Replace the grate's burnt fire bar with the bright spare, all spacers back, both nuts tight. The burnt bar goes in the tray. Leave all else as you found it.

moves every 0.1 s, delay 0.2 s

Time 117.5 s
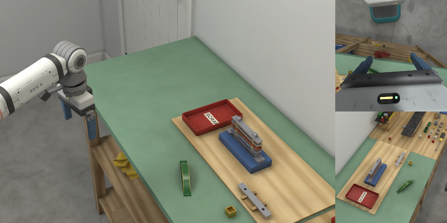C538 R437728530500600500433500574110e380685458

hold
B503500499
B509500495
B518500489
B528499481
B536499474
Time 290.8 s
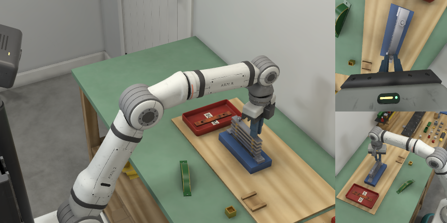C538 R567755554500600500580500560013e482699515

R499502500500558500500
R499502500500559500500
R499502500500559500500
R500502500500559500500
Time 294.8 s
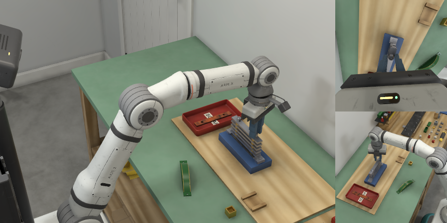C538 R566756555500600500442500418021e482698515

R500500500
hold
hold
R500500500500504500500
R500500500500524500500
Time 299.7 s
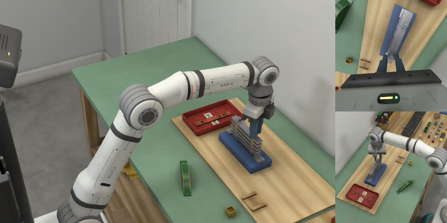C538 R567756555500600500541500591021e482699515

R499499500500439500500
R500500500500440500500
R500500500500440500500
R500500500500439500500
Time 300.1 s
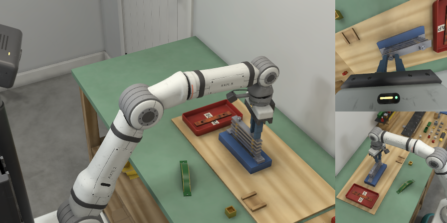C538 R566756555500600500456500590021e482698515

R500500500500439500500
R500499499500440500500
R500500499500440500500
R500500500500439500500
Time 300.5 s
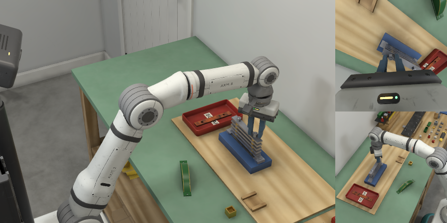C538 R566756555500600500406500535021e482698515

R499500500500439500500
R499500500500439500500
R500500500500440500500
R500499500500444500479
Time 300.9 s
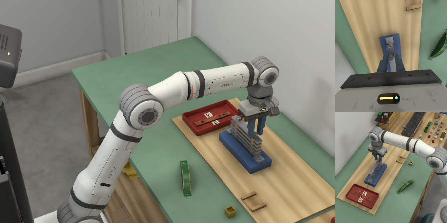C538 R566756555500600500413500450021e482698515

R500499500500464500500
R500500500500485500500
R500500500
R500500500500504500500
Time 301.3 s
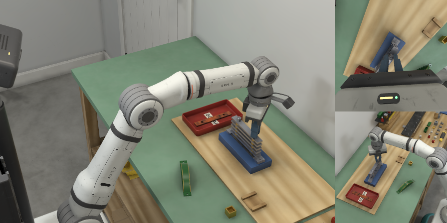C538 R566756555500600500461500408014e482699515

R500500500500525500500
R500500500500547500500
R500500500500558500500
R500500500500560500500
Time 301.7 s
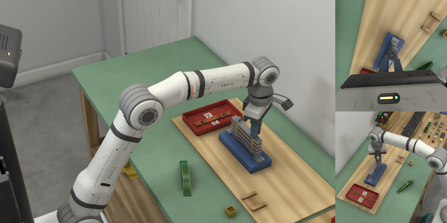C538 R566756555500600500441500419013e482699515

R500500500499561500500
R500500500499561500500
R500500500500560500500
R500500500500560500500
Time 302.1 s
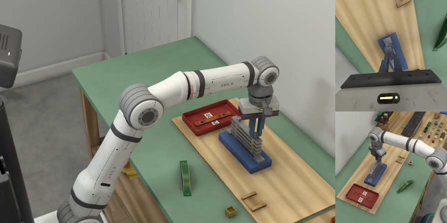C538 R567756555500600500400500493013e482699515

R499500500500561500500
R499500500500561500500
R499500500500560500500
R499500500500560500500
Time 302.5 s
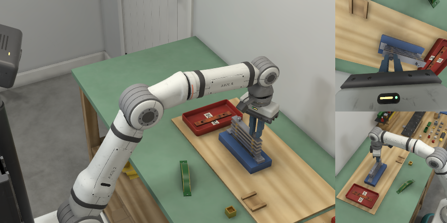C538 R567756555500600500430500572013e482699515

R499500500500561500500
R499500500500561500500
R499500500500560500500
R499500500500560500500
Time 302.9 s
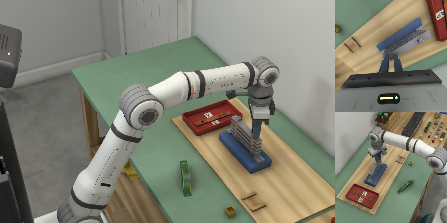C538 R567756554500600500510500600013e482699515

R499500500500561500500
R499500500500561500500
R499500501500561500500
R499500501500560500500
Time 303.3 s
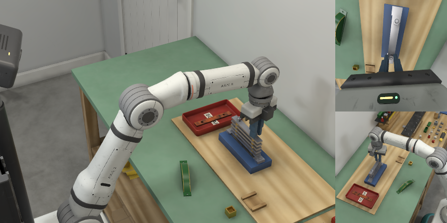C538 R567756554500600500582500557013e482699515

R499500501500560500500
R500500501500561500500
R500500501500561500500
R500500501500556500500
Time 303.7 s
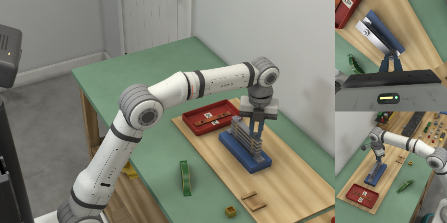C538 R566756554500600500596500473013e482698515

R500500501500536500500
R500500501500515500500
hold
hold
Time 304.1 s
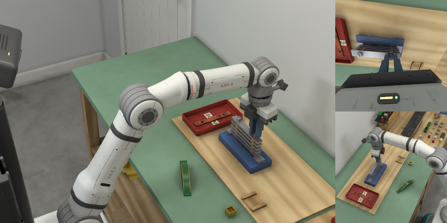C538 R566756554500600500561500421013e482698515

R500500500500499500510
R500500500500499500508
hold
hold
R500500500500496500500
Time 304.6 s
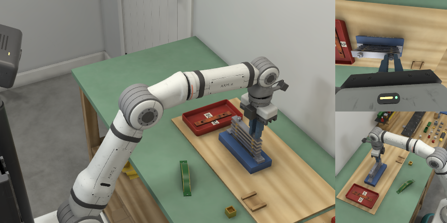C538 R566756554500600500560500420019e482698515

R500500500500476500500
R500500500500454500500
R500499500500442500500
R500499500500439500500
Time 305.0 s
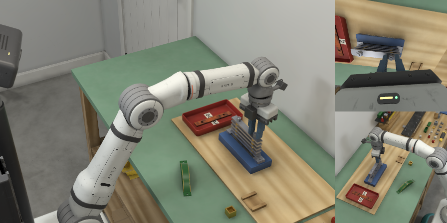C538 R566756555500600500570500429021e482699515

R500500500500439500500
R500500500500439500500
R500500500500440500500
R499499500500440500500
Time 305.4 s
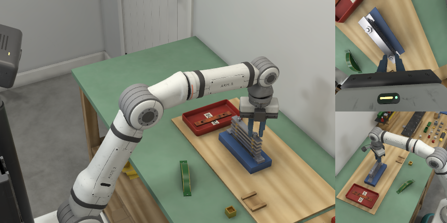C538 R567756555500600500600500506021e482699515

R499500500500439500500
R500500500500439500500
R500500500500440501500
R500500500500440501500
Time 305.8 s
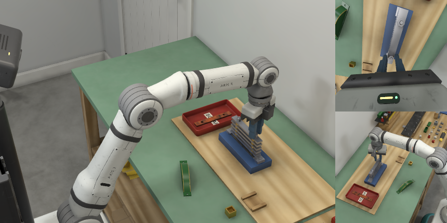C538 R566756555500600500550500587021e482698515

R500500500500439500500
R500499500500439500500
R500499500500440500500
R500500500500440500500
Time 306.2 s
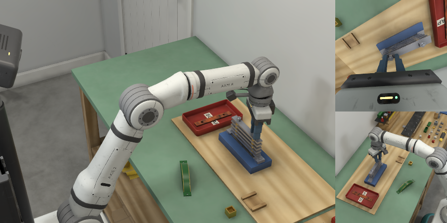C538 R567756555500600500477500597021e482699515

R500500499500439500500
R500500499500439500500
R500500500500440500500
R500500500500440500500
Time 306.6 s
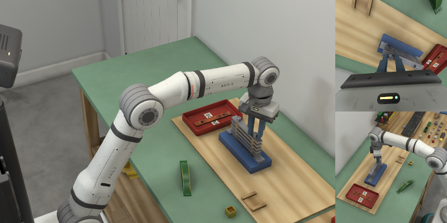C538 R566756555500600500410500544021e482699515

R500499500500439500500
R500499500500439500500
R500500500500440500500
R499500500500444500479
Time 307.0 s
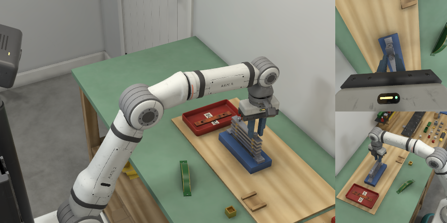C538 R567756555500600500408500460021e482699515

R499500500500463500500
hold
hold
hold
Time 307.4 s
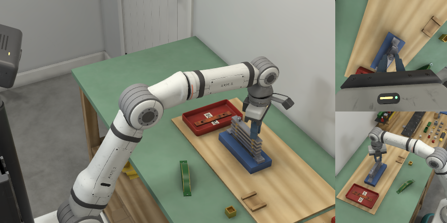C538 R566756555500600500461500408015e482698515

hold
R500500500500504500500
R500500500500524500500
R500500500500546500500
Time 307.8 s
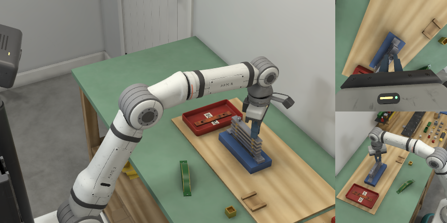C538 R566756555500600500461500408013e482698515

R500500500500558500500
R500500500500560500500
R500500499500561500500
R500500499500561500500
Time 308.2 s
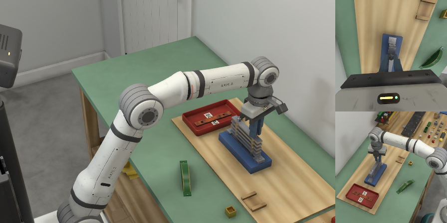C538 R566756555500600500419500442013e482699515

R500500499500561500500
R500500499500560500500
R499500499500560500500
R499500499499561500500
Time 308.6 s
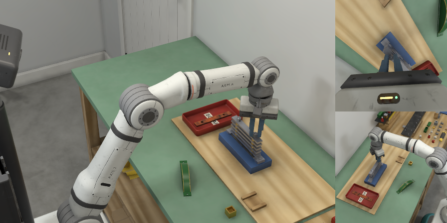C538 R567756555500600500403500525013e482699515

R499500499499561500500
R499500500499560500500
R499500500500560500500
R499500500500561500500
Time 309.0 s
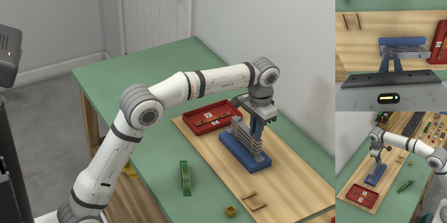C538 R567756555500600500457500590013e482699515

R499500500500561500500
R499500500500560500500
R499500501500560500500
R499500501500561500500
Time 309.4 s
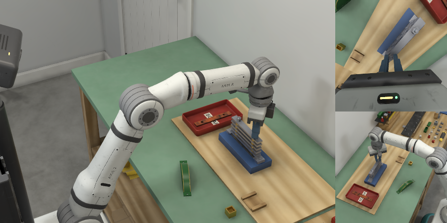C538 R567756554500600500541500591013e482699515

R499500501500561500500
R499500501500561500500
R499500501500560500500
R500500501500560500500
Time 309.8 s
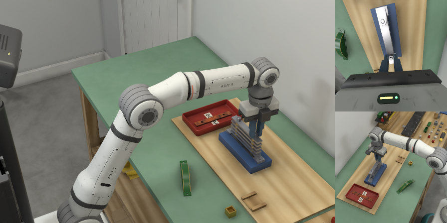C538 R567756554500600500596500527013e482699515

R500500501500561500500
R500500501500557500500
R500500501500536500500
R500500501500514500500
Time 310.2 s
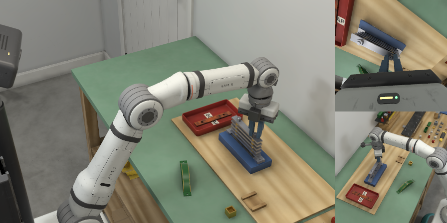C538 R566756554500600500576500435013e482698515

hold
hold
R500500501500499500510
R500500501500499500508
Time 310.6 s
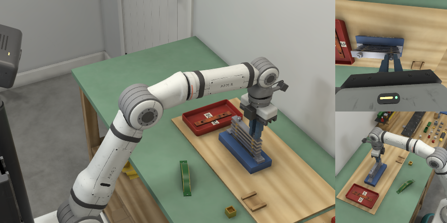C538 R566756554500600500560500420013e482698515

hold
hold
R500500500500496500500
R500499499500476500500
R500498500500454500500
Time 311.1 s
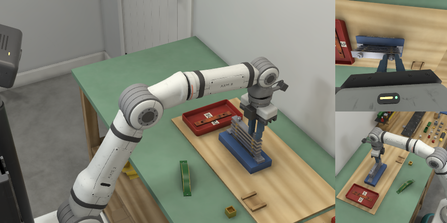C538 R566757555500600500560500420021e482698515

R500498500500442500500
R500500500500439500500
R500500500500439500500
R500500500500440500500
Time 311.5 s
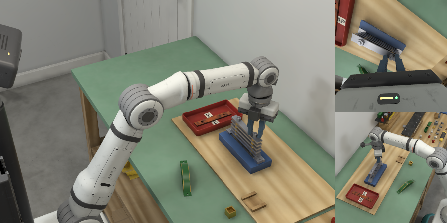C538 R566756555500600500593500463021e482698515

R500499500500440500500
R500500499500439500500
R500500499500439500500
R500500500500440501500
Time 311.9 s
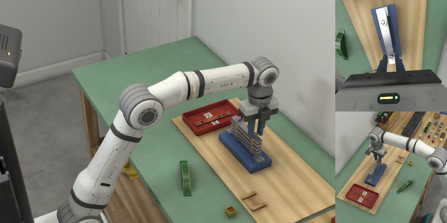C538 R567756555500600500582500557021e482698515

R500500500500440501500
R500500500500439500500
R499499500500439500500
R499499500500440500500
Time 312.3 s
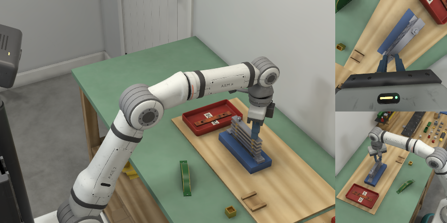C538 R567756555500600500520500598021e482699515

R500500500500440500500
R500500500500439500500
R500500500500439500500
R500500500500440500500
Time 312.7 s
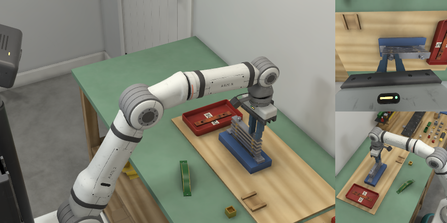C538 R566756555500600500438500578021e482699515

R500500500500440500500
R500500500500439500500
R500500500500439500500
R500500500500440500500
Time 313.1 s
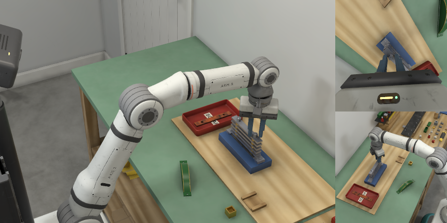C538 R566756555500600500400500492021e482699515

R500500500500440500500
R500500500500443500479
R500500500500463500500
hold
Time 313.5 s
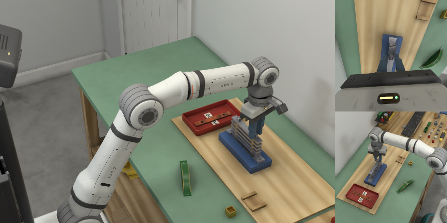C538 R567756555500600500434500425021e482699515

R500500500500498500500
R500500500
hold
R500500500500504500500
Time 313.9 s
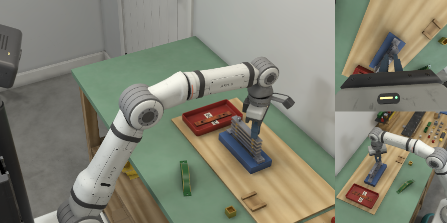C538 R566756555500600500461500408014e482699515

R500500500500524500500
R500500500500546500500
R500500500500557500500
R500500500500559500500
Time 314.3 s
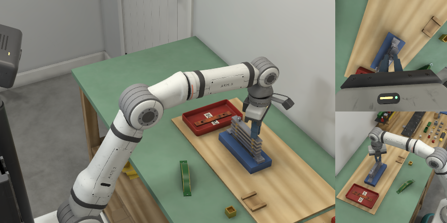C538 R566756555500600500441500419013e482699515

R500500500500559500500
R500500500500560500500
R500500500500560500500
R500500500500560500500
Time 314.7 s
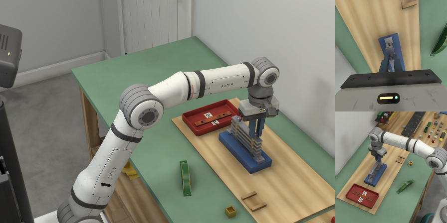C538 R567756555500600500402500480013e482699515

R500500500500559500500
R500500500500559500500
R500500500500560500500
R500500500500560500500
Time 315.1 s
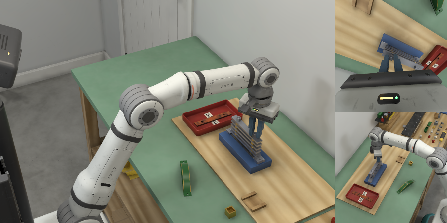C538 R567757555500600500421500561013e482699515

R500500500500560500500
R499500500499559500500
R499500500499559500500
R499500500500560500500
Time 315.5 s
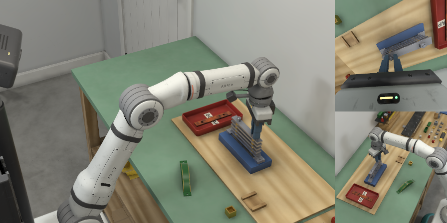C538 R567757555500600500506500600013e482699515

R500500500500560500500
R500500500500558500500
R500500500500548500500
R500500500500538500500
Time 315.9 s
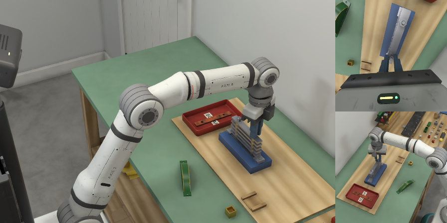C538 R567757554500600500579500562013e482699515

R500500500500533500500
R500500500500532500500
R500500500500532500500
R500500500500532499500
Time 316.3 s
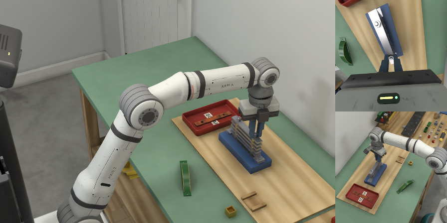C538 R567757554500600500599500517013e482699515

R500500500500532499500
R500500500500530500500
R500500500500520500500
hold
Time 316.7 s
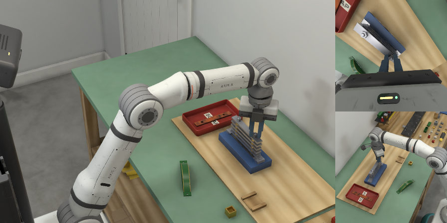C538 R567757555500600500596500473013e482698515

hold
hold
R500500500500501500512
hold
hold
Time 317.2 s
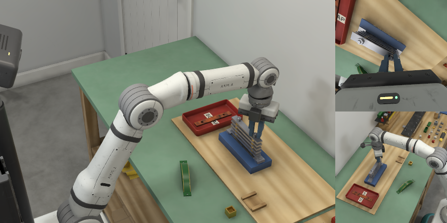C538 R567757555500600500590500457014e482698515

hold
hold
hold
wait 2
R499494500
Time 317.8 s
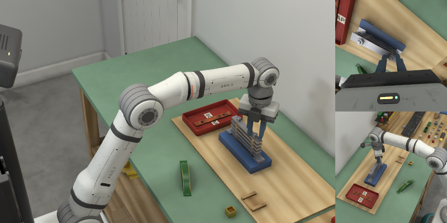C538 R567757555500600500590500456026e482698515

R499487500500500500534
R498475499
R496466498
R487462494
R477464489
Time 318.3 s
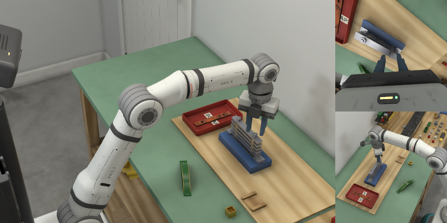C538 R566751555500600500590500456037e482698515

R470471486
R469479485
R476487489
R485492493
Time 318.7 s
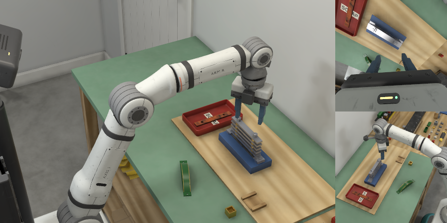C538 R558737551501600501590500456060e475694511

R493496497
hold
hold
hold
